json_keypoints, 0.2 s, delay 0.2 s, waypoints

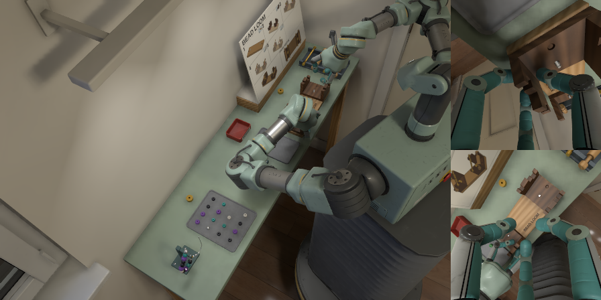R 484 -176 199, 40 4 -92, -82 -44 -37, 32, tips 0 -24 147, 21 12 146, -21 12 146. L 431 -61 43, 17 -39 -90, 94 35 3, 29, tips 0 25 146, 18 -11 145, -18 -11 145. Base. Camera -197 658 1309, 49 -27 -83, -62 -78 -11
{"right": {"points": [436.0, -180.4, 309.1, 505.1, -164.3, 208.8, 462.5, -187.0, 189.3], "thumb": [0.0, -24.0, 147.0], "index": [20.7, 12.3, 146.5], "middle": [-20.8, 12.2, 146.4]}, "left": {"points": [410.3, -14.3, 151.6, 454.0, -52.7, 43.8, 408.3, -69.6, 42.3], "thumb": [0.0, 24.9, 146.1], "index": [18.0, -11.0, 145.1], "middle": [-18.1, -10.9, 145.4]}, "base": [0.0, 0.0, 0.000]}

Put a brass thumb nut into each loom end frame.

{"right": {"points": [445.0, -178.5, 304.4, 512.7, -163.0, 203.1, 468.9, -183.9, 184.1], "index": [20.3, 12.7, 146.6], "middle": [-20.9, 11.9, 146.9]}, "left": {"points": [406.9, -6.4, 171.5, 451.8, -44.4, 63.8, 403.8, -62.1, 62.2], "thumb": [0.0, 24.3, 146.9], "index": [21.2, -12.4, 146.6], "middle": [-20.7, -11.5, 146.3]}, "base": [-0.1, 0.2, 0.000]}
